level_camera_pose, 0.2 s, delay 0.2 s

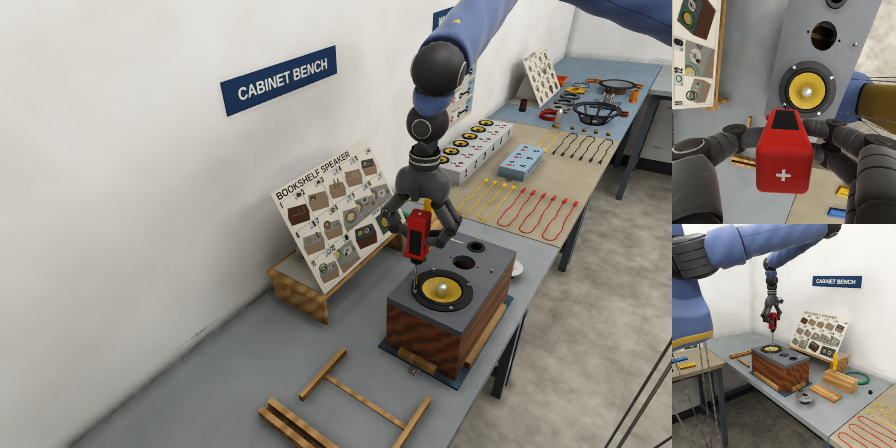R 146 549 745, -2 100 1, 89 2 -46, 35, tips 0 -29 157, 15 28 159, -15 28 159. Base. Camera 890, -3 56 83, 100 6 0
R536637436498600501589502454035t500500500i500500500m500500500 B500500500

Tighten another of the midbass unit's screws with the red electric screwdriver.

R536638436499600500589501454021t500519492i500483494m500483493
